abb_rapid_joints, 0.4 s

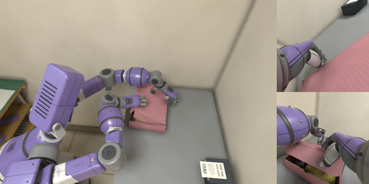R joints 140 -5 -90 99 39 -82 122, 518 248 150, 33 47 -82, 94 -9 33, 56, tips 15 10 124, 21 81 125, 4 82 125, -12 82 122. L joints 127 44 -80 60 87 -57 -4, 730 294 56, 5 -2 -100, -95 31 -5, 0, tips 14 -43 124, 22 -52 125, 4 -50 125, -13 -51 121. Torso joints 241. Base. Camera 480 -444 1002, 4 67 -74, 100 -5 1
T_ROB_R: MoveAbsJ [140.2,-5.5,-90.0,99.0,38.9,-82.2,121.6], vmax, fine, tool0;
T_ROB_R: g_MoveTo 56.4;
T_ROB_R: Set_thumb [15.5,10.0,124.0];
T_ROB_R: Set_index [21.2,81.2,125.2];
T_ROB_R: Set_middle [4.2,81.7,125.2];
T_ROB_R: Set_ring [-12.3,82.4,121.8];
T_ROB_L: MoveAbsJ [126.7,44.5,-80.4,60.0,87.2,-57.5,-3.6], vmax, fine, tool0;
T_ROB_L: g_MoveTo 0.0;
T_ROB_L: Set_thumb [14.5,-42.7,123.7];
T_ROB_L: Set_index [21.6,-52.2,125.4];
T_ROB_L: Set_middle [4.0,-50.5,125.1];
T_ROB_L: Set_ring [-12.5,-50.8,121.4];
Set_torso [240.5];
Set_base [0.0,0.0,0.0];

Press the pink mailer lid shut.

T_ROB_R: MoveAbsJ [139.3,-5.8,-92.2,99.6,35.3,-82.3,122.7], vmax, fine, tool0;
T_ROB_R: g_MoveTo 41.4;
T_ROB_R: Set_thumb [12.6,14.7,124.1];
T_ROB_R: Set_index [21.2,81.4,125.2];
T_ROB_R: Set_middle [4.4,82.0,125.2];
T_ROB_R: Set_ring [-12.3,82.6,121.8];
T_ROB_L: MoveAbsJ [126.6,44.5,-80.4,60.0,87.2,-57.4,-3.6], vmax, fine, tool0;
T_ROB_L: Set_thumb [15.0,-45.4,122.8];
T_ROB_L: Set_index [21.2,-49.4,124.4];
T_ROB_L: Set_middle [4.1,-49.5,124.2];
T_ROB_L: Set_ring [-12.5,-50.7,121.4];
Set_base [0.0,-0.1,0.0];
